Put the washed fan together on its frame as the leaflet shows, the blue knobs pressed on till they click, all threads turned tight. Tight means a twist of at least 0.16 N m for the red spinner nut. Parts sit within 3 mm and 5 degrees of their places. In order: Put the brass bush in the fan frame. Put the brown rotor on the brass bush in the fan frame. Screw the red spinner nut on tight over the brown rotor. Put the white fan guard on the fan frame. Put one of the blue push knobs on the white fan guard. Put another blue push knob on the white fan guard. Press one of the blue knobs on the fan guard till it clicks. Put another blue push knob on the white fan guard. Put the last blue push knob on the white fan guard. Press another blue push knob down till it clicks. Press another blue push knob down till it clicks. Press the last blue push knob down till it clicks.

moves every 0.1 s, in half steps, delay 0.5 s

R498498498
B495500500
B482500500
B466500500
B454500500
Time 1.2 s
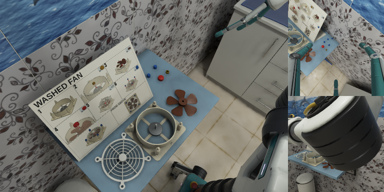C559 R573622411441575529546502589175t500404700i583548700m417548700e690608365

B451500500
B456500500
B470500500
B487500500
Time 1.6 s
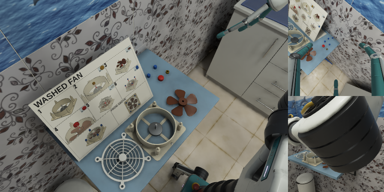C559 R574622410441576528546502589175t500404700i583548700m417548700e693608363

hold
hold
hold
hold
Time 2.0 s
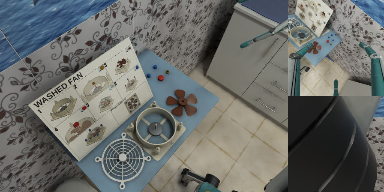C559 R593622397440575529546502589175t500404700i583548700m417548700e708608352

hold
hold
hold
R498500498
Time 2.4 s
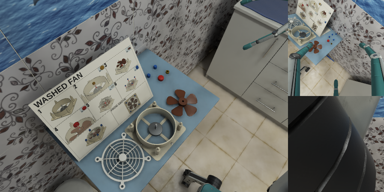C559 R593622396441575529546502589175t500404700i583548700m417548700e711608351

R488508500499498496500t500506500i495497500m505497500
R475522504500496490500t500512500i490494500m510494500
R451544509499492482500t500512500i490494500m510494500
R434564516498490475500t500511500i491495500m509495500
R417582521497488473500t500511500i490495500m510495500
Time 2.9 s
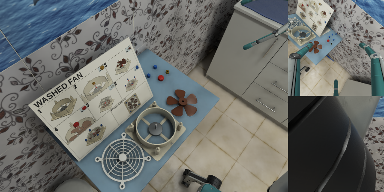C559 R593622396441575529546502589175t500404700i583548700m417548700e711608351

R406594523495488473500t500511500i490495500m510495500
R402600523495486473500t500511500i491495500m509495500
R400602524497486473500t500511500i491494500m509494500
R400600522497486473500t500511500i491494500m509494500
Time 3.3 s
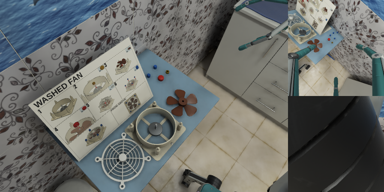C559 R589627397445579527543500590154t500416700i573542700m427542700e708607355

R400600522495486473500t500511500i490494500m510494500
R402600523495486473500t500511500i490494500m510494500
R402602523495486473500t500511500i490494500m510494500e360574564
R402602523495484473500t500511500i490494500m510494500
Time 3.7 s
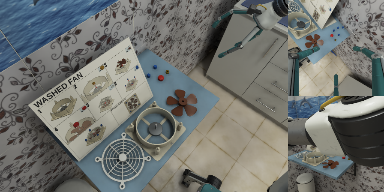C559 R575644401456588520536496593127t500431700i561536700m439536700e692607375

R402602523495484473500t500512500i490494500m510494500
R404602523493484474500t500512500i490494500m510494500
R407604521493484474500t500512500i489494500m511494500
R411598520493484474500t500505500i490494500m510494500
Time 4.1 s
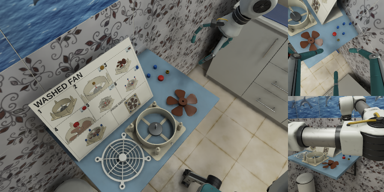C559 R559661406470594514527495596098t500445700i548528700m452528700e668619393

R419592518492486476500t500506500i495498500m505498500
R439574513493488480500t500503499i498499499m502499499
R460556509495490485500t500513497i487493496m513493496
R481530503t500501500i498499500m502499500
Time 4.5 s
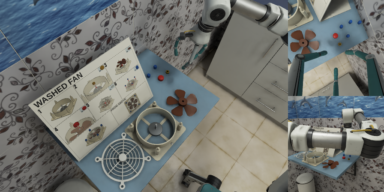C559 R544679410484598507517496598069t500461700i536520700m464520700e644630401

R494512501t500508499i490494498m510494498
Rt500495502i506503502m494503502
hold
R501498496500500500500t500494501
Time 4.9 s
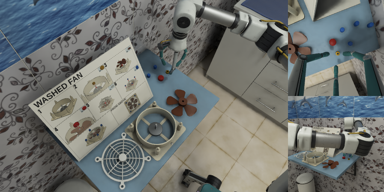C559 R532695413497600501508499600052t500468699i529517699m471517699e622637401

hold
R501500496t500506500i496498500m504498500
R500504498t500505500
R500508500t500505500i496498500m504498500
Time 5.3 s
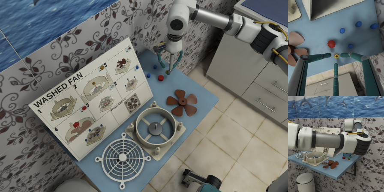C559 R530698413500600500506500600041t500472699i523513699m477513699e618639401

R500510500t500504500i496498500m504498500
R498512500t500506499i494497499m506497499
R498512500t500519494i477487492m523487492
R498512500t500505499i495497499m505497499
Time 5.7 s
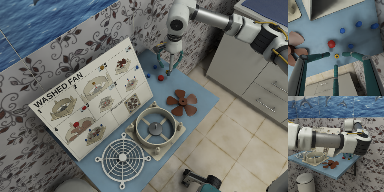C559 R530698413500600500506500600044t500472700i525514699m475514699e618639401

R500512498t500495502i505503502m495503502
R500512498
R501512496
R500512498
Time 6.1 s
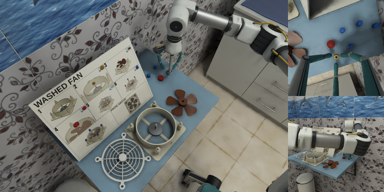C559 R530700413500600500506500600030t500479699i519511699m481511699e618639401

R501512496
R500498498
hold
Rt500499500i500499500m500499500
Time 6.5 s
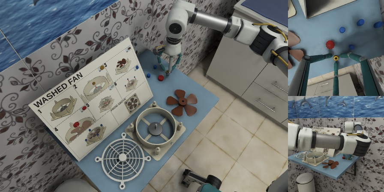C559 R530703414500600500506500600030t500478700i519511699m481511699e618640401

hold
hold
hold
Rt500501500i499499500m501499500
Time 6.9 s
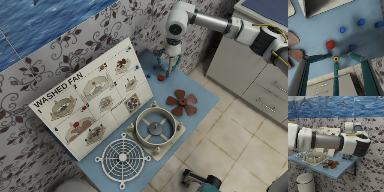C559 R530703414500600500506500600032t500478700i519512699m481512699e618641400

Rt500505500i496498500m504498500
hold
Rt500505500i496498500m504498500
Rt500505500i496498500m504498500
Rt500505500i496498500m504498500
Rt500505500i496498500m504498500
Rt500505500i496498500m504498500
Rt500501500i499499500m501499500
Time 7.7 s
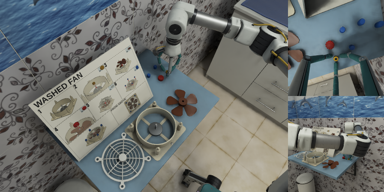C559 R530703414500600500506500600025t500481699i516509699m484509699e618641400

R500498498t500505498i493496497m506496497
Rt500509496i488493495m511493495
Rt500511495i486492494m514492494
Rt500510496m513493495
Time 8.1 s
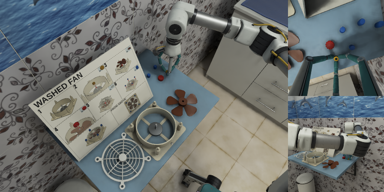C559 R530703414500600500506500600015t500487700i512507700m488507699e618641400

Rt500509497
hold
Rm513494495
hold
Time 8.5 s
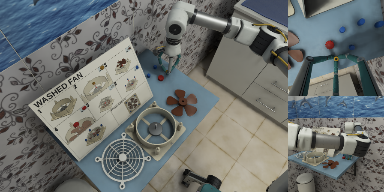C559 R530703414500600500506500600012t500488699i511507699m489506699e618641400

hold
hold
R501496496
R501494494
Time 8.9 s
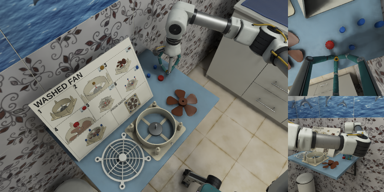C559 R530703414500600500506500600012t500489698i511507699m489506699e618641400

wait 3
R501482492
R499468482
R499456453
R496454422i486491494m514495495
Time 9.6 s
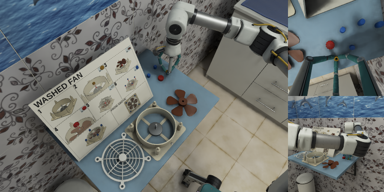C559 R530703413500600500506500600012t500489698i511507699m489506699e618641400

R496456391
R495460373
R495464363e478496498
R492466358e471482501
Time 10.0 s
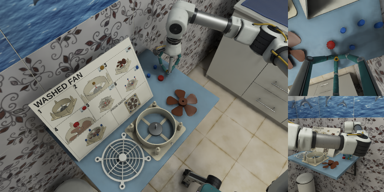C559 R530701413500600500506500600012t500489698i511507699m489506699e618640401

R485468359e459468501
R479470360e445466498
R466470364e428464493
R456472366e415466486
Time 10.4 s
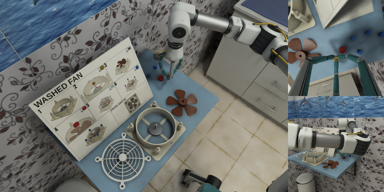C559 R529694398500600500506500600012t500489698i511507699m490507699e617639401

R447472368e402462478
R447476370e402468472
R449484379
R455492390
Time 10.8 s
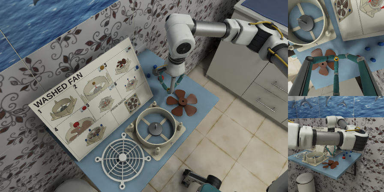C559 R527689375500600501506499600012t500489698i511507699m490507699e610635401

R464506418
R477516447
R489516473t500508498i485493494m513493495
hold
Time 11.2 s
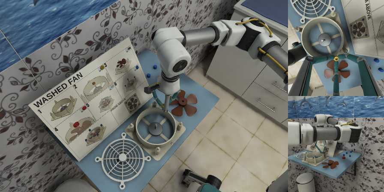C559 R519685353500600500506500600012t500489698i511507699m490507699e593629397

hold
hold
hold
R502500498
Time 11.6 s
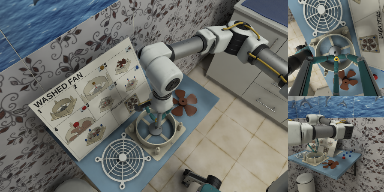C559 R513685339500600500506500600012t500489698i511507699m490507699e581629392

R504500499
R504504499
R502508498
R501512496i486491493m514495495
R501512496
